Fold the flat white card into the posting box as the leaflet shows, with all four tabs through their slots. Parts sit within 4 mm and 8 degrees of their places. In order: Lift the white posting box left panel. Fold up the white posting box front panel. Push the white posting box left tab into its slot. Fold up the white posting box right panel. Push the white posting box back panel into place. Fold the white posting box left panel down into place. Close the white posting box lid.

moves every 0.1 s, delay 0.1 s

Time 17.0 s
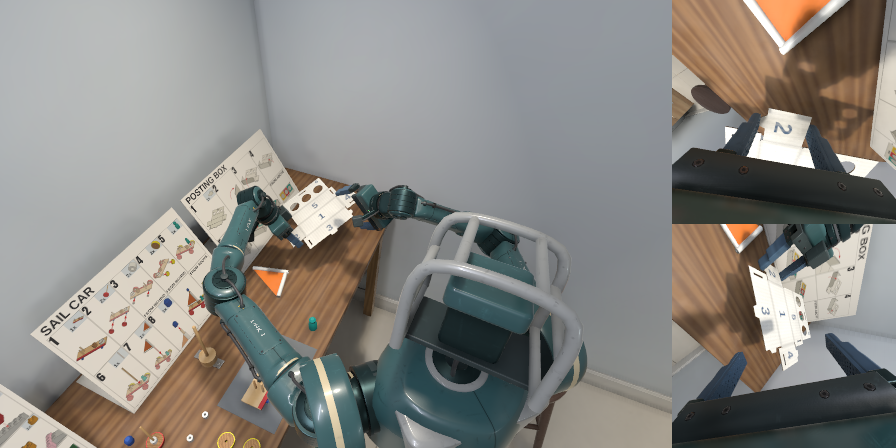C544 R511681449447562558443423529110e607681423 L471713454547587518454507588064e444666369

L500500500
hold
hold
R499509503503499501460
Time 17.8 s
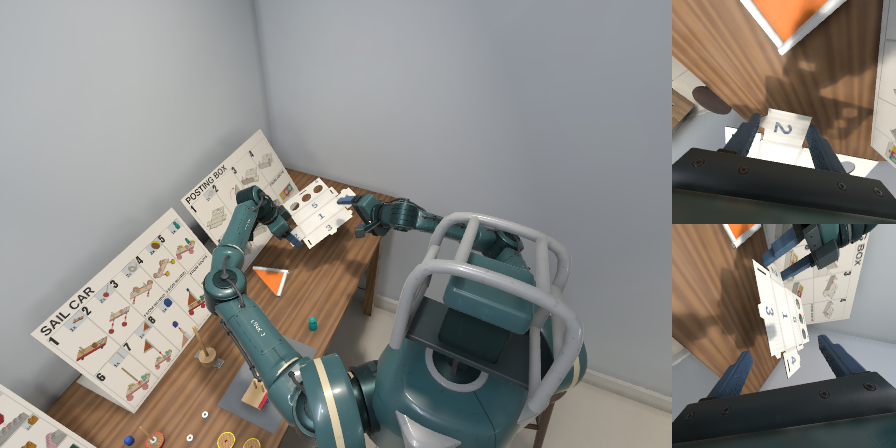C544 R509692453436547561449415513078e613691421 L471713454547587518454507588064e444666369

R489522511514492509460
R487515511514492509460
R487510511513492508460
R489507509510494506460
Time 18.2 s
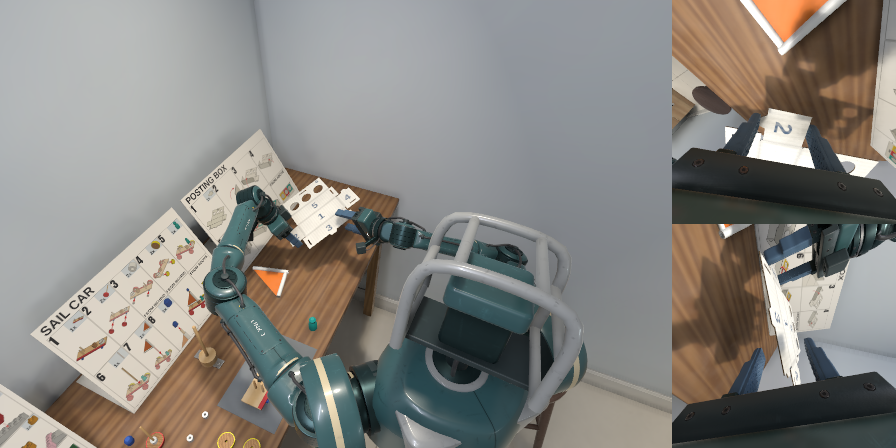C544 R503698458425527560460409491042e617701417 L471713454547587518454507588064e444666369

R491504507506496504460
R494502504503498502463
hold
hold
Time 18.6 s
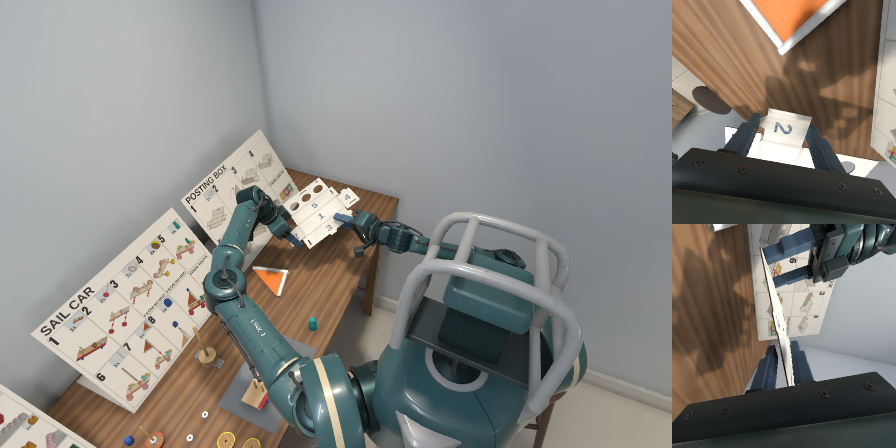C544 R501699459423523560463408486010e617704416 L471713454547587518454507588064e444666369

hold
hold
hold
L500500500500501500534
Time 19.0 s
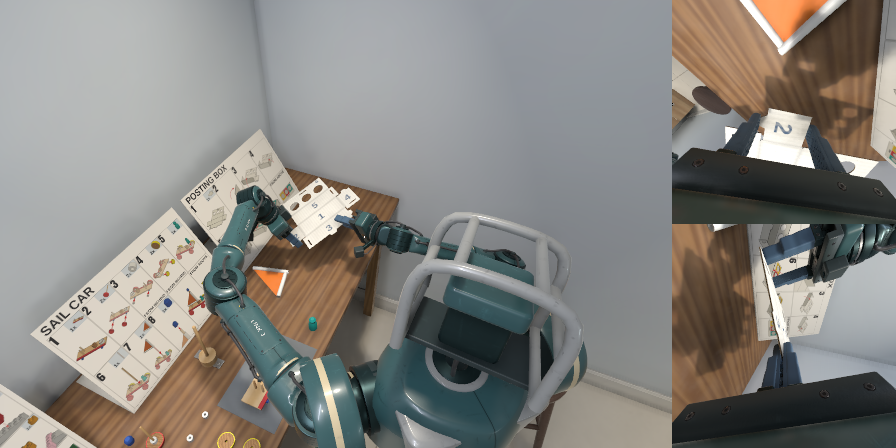C544 R501699459423523560463408487001e617704416 L471713454547587518454507588064e444666369

hold
hold
hold
hold
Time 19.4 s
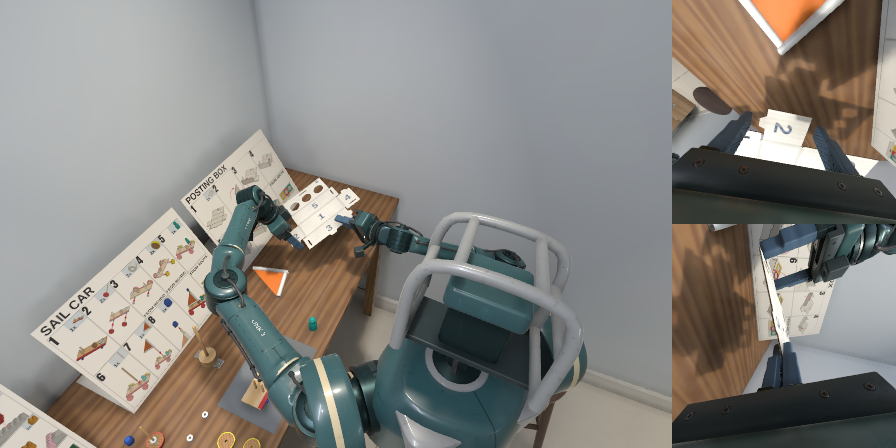C544 R502699459423523560463408487001e617704416 L471713454547587517454507589098e445666370

hold
R500499499499500501500 L499498498501501500500
R499499498496500502500 L497494495504502501500
R498499495493500503500 L493487490507505503500
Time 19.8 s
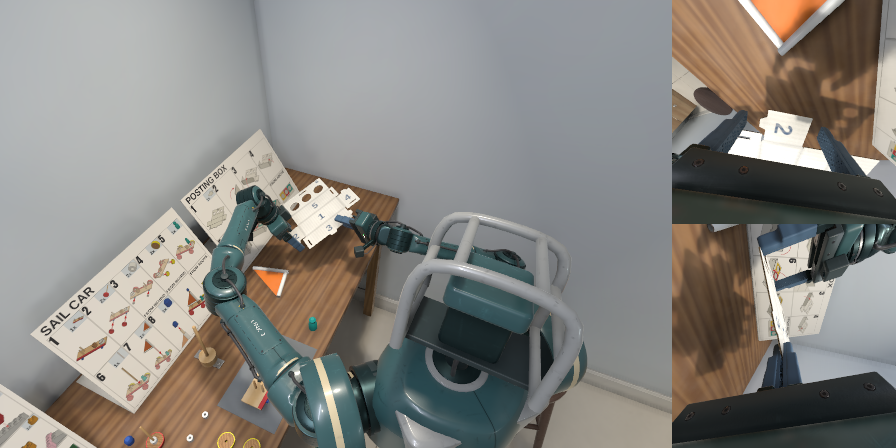C544 R501699459423523559464408489001e617704416 L471713453547587518456505589098e443666368

R497498492490499505500 L490480485511508505500
R498498490487499507500 L489476482513511505500e477486472
R498499490486499508500 L489475482513512505500
R497499490486499508500 L490476483512513505500
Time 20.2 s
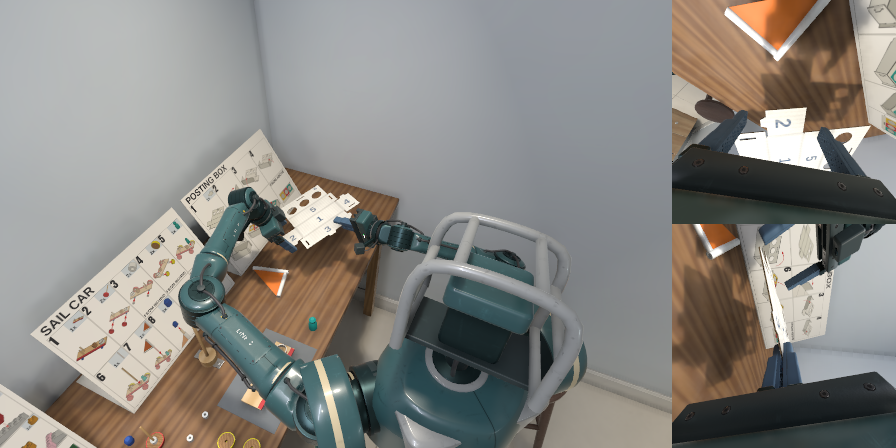C544 R500698455419526553473404507001e617705416 L466702446543586528471484594098e434661357

R496498490486499507500 L491476484512513504500
R496499489486499507500 L492477484512514503500
R497499489487499507500 L492477485512514503500
R497500489487499508500 L492477486511515502500
